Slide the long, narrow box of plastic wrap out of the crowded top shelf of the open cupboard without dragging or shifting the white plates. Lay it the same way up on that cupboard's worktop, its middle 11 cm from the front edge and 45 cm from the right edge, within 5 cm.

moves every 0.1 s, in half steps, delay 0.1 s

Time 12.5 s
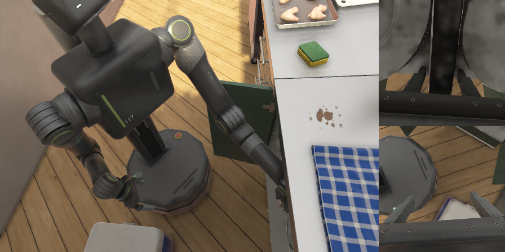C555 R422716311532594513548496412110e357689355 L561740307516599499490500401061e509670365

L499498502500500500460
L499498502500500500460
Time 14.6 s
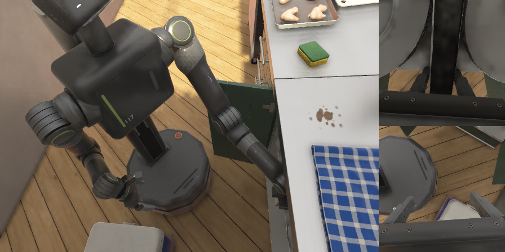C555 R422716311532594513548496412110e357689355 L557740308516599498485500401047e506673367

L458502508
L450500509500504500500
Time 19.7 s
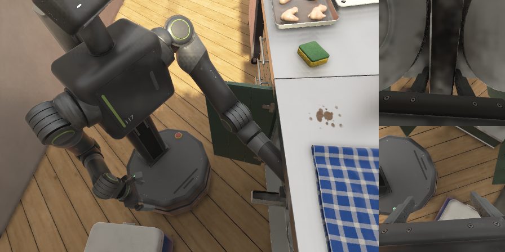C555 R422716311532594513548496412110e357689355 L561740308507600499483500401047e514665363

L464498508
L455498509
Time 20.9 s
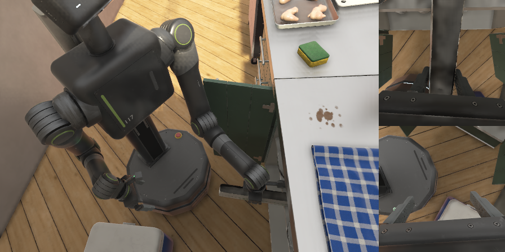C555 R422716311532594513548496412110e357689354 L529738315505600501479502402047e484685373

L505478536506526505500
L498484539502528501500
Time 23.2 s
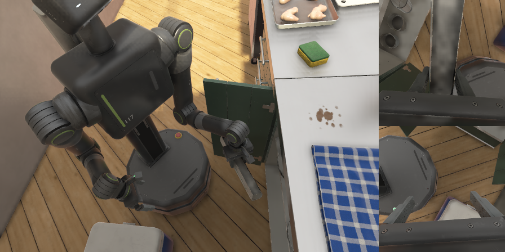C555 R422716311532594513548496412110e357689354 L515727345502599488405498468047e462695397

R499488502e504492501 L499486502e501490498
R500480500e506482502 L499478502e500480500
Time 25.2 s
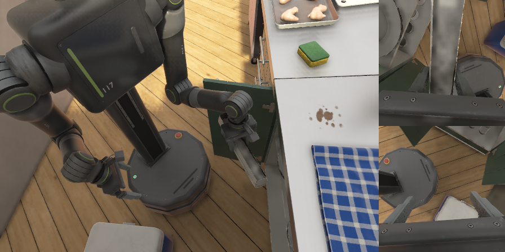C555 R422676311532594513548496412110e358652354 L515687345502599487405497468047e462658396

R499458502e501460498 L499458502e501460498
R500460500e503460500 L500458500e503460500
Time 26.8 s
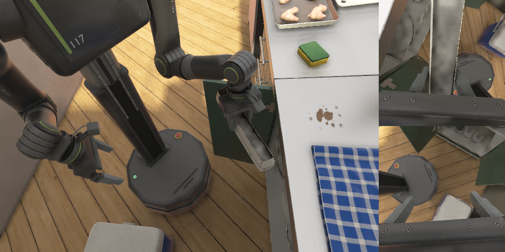C555 R422640311532594513548496412110e358616354 L515651345502599487405497468047e462622397

R499466502e502458504 L499464502e502460501
R499474502e501460506 L499472502e500462503
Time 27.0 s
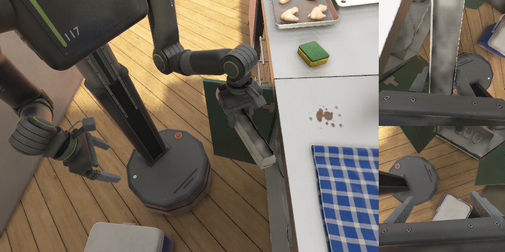C555 R422636311532594513548496412110e358612354 L515647345502599487405497468047e462618397

R499480502e502474504 L500478503e500474503
R499488502e502488501 L500486503e502488501
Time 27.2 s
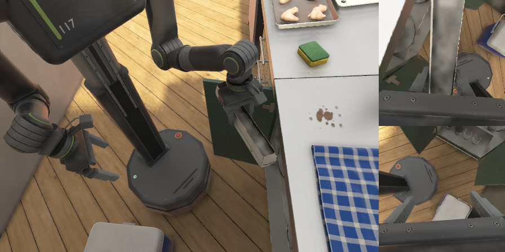C555 R422633311532594513548496412110e358607355 L515644345502599487405497468047e462613397

hold
hold
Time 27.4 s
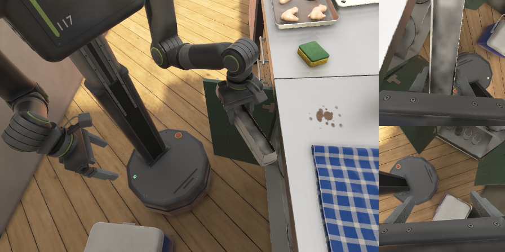C555 R422632311532594513548496412110e358606355 L516643345502599487405498468047e462612397

L509494502500498500500
L523488503500496500500
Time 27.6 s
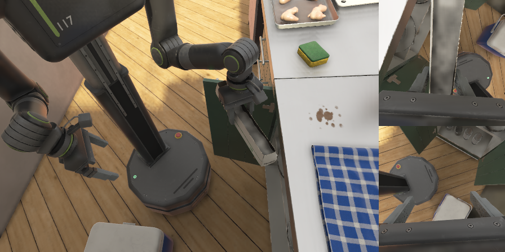C555 R422632311532594513548496412110e358606355 L516643345502599488405497468047e462612397

L540484503501492498500
L559482505501488498500
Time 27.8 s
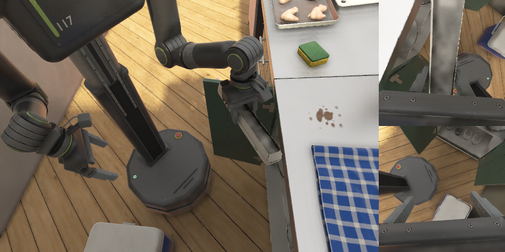C555 R422632311532594513548496412110e358606355 L519642345502599488406498466047e466612398

R499498502 L578480507503486500500
L591478509503484500500
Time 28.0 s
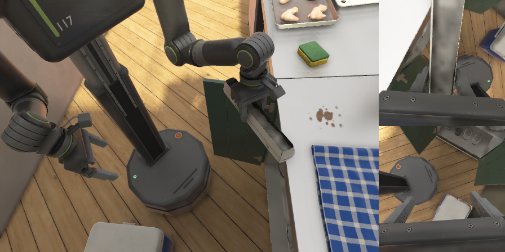C555 R422632311532594513548496412110e358606354 L526641345503599489408498461047e473612399

L597478512501484498500
L597480514501484498500
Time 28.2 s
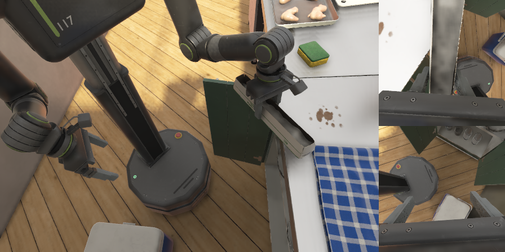C555 R422632311532594513548496412110e357606354 L537639346504599491411499455047e486611401

L596484516503482500500
L595486517503482500500
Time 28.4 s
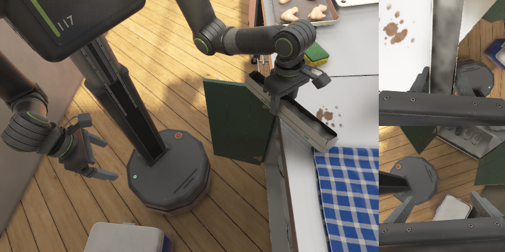C555 R422632311532594513548496412110e357605354 L548637348504600492414499450047e497608403

L594490519501484498500
L593496521501484498500
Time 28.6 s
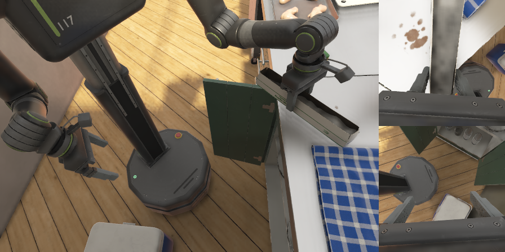C555 R422632311532594513548496412110e357605354 L559636350504600493417500444047e507604405

L581506519500486500500
L568516517500488500500
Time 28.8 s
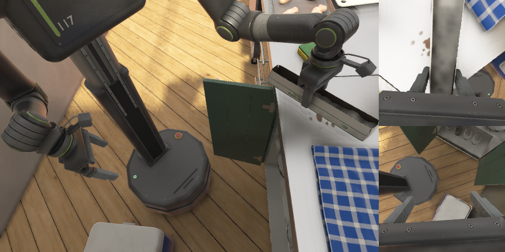C555 R422632311532594513548496412110e357605354 L569637352505600494421500439047e515600406

L540530510501492498500
L514538505
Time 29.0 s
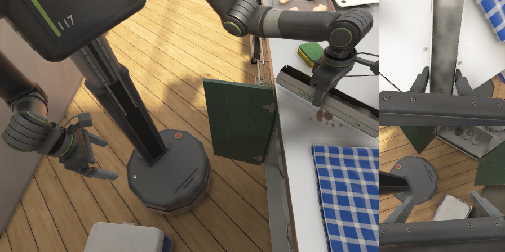C555 R422632311532594513548496412110e357605355 L576639354504600494424500436047e520596406

L500534500
L496522499
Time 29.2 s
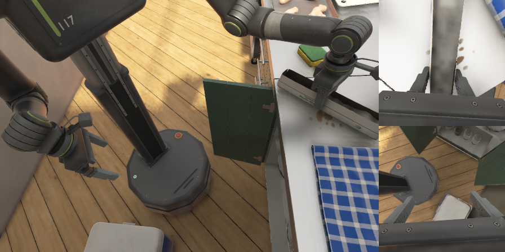C555 R422632311532594513548496412110e357605355 L577644354505600495424500435047e521596406

L496514499
L497512500500500500519
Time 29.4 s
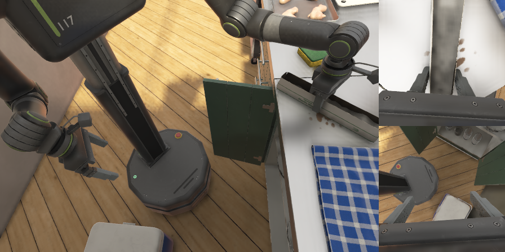C555 R422632311532594513548496412110e357605355 L577647354505600495424500435047e520596405

L497506500
hold
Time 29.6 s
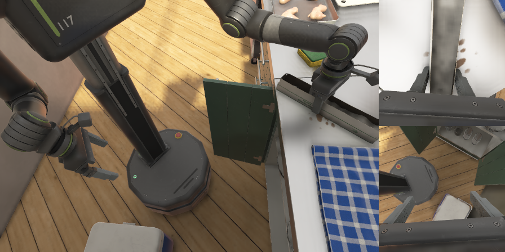C555 R422632312532594513548496412110e357605355 L577648354505600495424500435047e520597405

hold
hold
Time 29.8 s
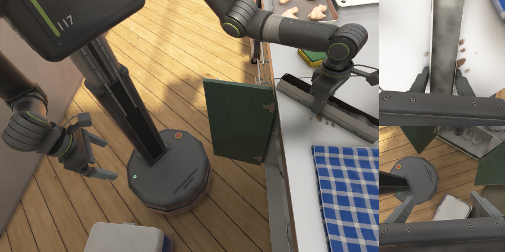C555 R422632311532594513548496412110e357605355 L577648354505600495424500435055e520596405

hold
hold
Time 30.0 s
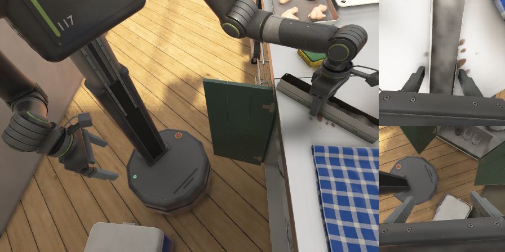C555 R422632311532594513548496412110e357605354 L577648354505600495424500435066e520597405

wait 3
L497498500
hold
hold
L496490502
L495478504
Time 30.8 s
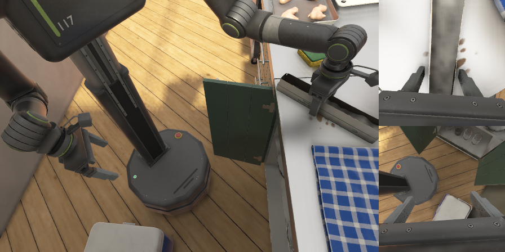C555 R422632311532594513548496412110e357605354 L577648354505600495424500435066e519597405

L492460507
L490448510
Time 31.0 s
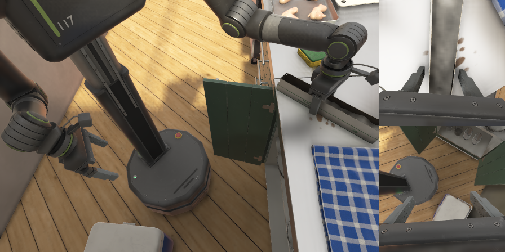C555 R422632311532594513548496412110e357605354 L577646354505600495424500435066e519597406

L487438513495500496500
L485434516489500491500
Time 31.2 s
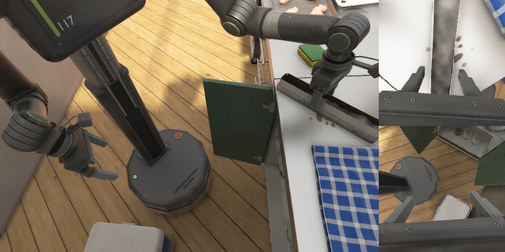C555 R422632311532594513548496412110e357605354 L576641355505600495424500435066e520597407

L484440518484500488500
L484448518479500484500
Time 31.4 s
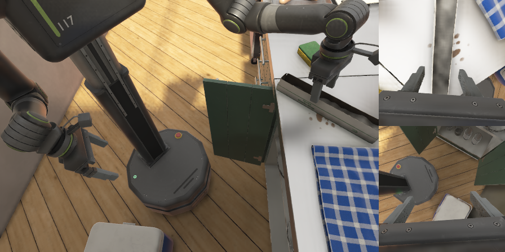C555 R422632311532594513548496412110e357605354 L574633357508599491424500435066e520597412

L485456516481500483500
L487464513485500486500
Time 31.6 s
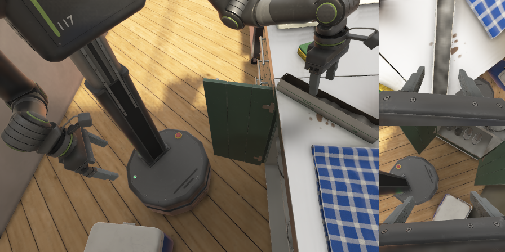C555 R422632312532594513548496412110e357605354 L573628358514598483424500435066e519598420

L490476507489500491500
L492484504492500494500
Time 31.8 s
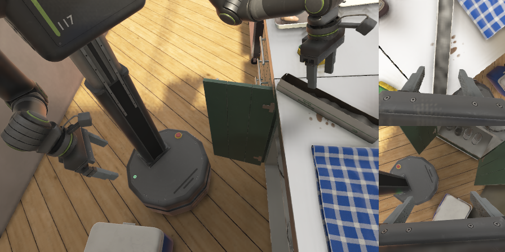C555 R422632312532594513548496412110e357605354 L572624360520595477424501435066e518598425

hold
hold
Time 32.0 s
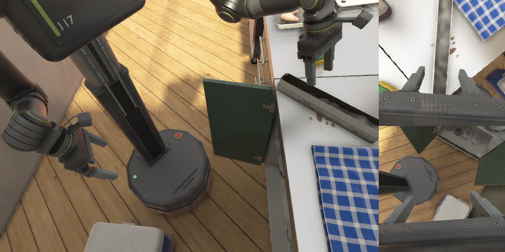C555 R422632312532594513548496412110e357606354 L571622361522594474424500435066e517598428

hold
hold
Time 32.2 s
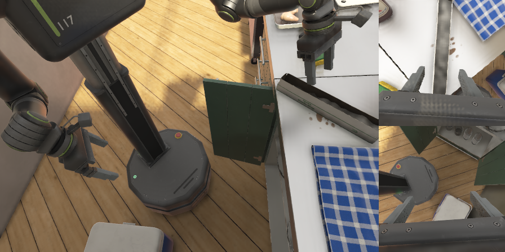C555 R422632311532594513548496412110e357606354 L571622361522594474424500435066e517598428

hold
hold
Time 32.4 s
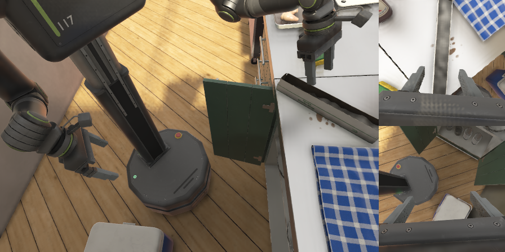C555 R422632311532594513548496412110e357606354 L571622361522594474424500435066e517598428

hold
hold
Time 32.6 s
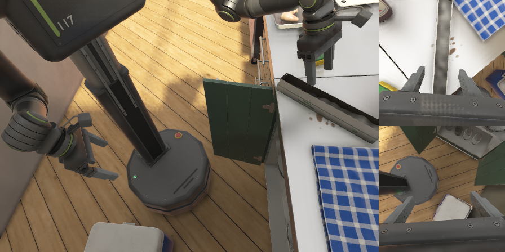C555 R422632311532594513548496412110e357605354 L571622361522594474424500435066e517598428

hold
hold
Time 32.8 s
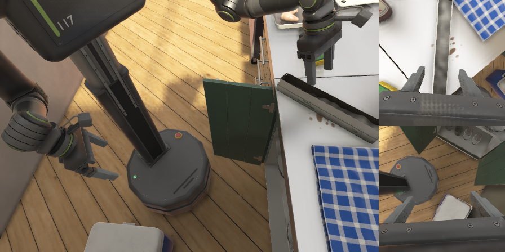C555 R422632311532594513548496412110e357605354 L571622361522594474424500435066e517598428

done
